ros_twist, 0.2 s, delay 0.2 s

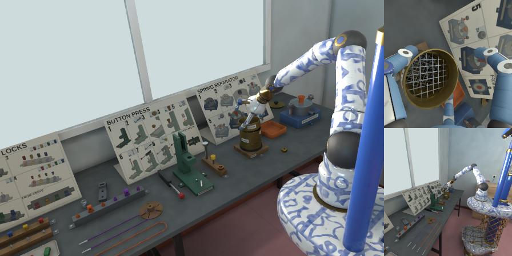R 617 -164 166, 61 7 -79, 47 -83 30, 106, tips 0 -62 146, 49 28 147, -55 35 146. Base. Camera -285 768 828, 72 -50 -47, -61 -78 -11

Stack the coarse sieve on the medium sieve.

twist: {linear: {x: -0.009, y: -0.001, z: -0.006}, angular: {x: 0.01, y: -0.15, z: 0.00}}
gripper: {position: 0.091}
thumb: {thumb_x: 0.000, thumb_y: 0.000, thumb_z: 0.000}
index: {index_x: 0.000, index_y: 0.000, index_z: 0.000}
middle: {middle_x: 0.000, middle_y: 0.000, middle_z: 0.000}
cmd_vel: {linear: {x: 0.000, y: 0.000}, angular: {z: 0.00}}
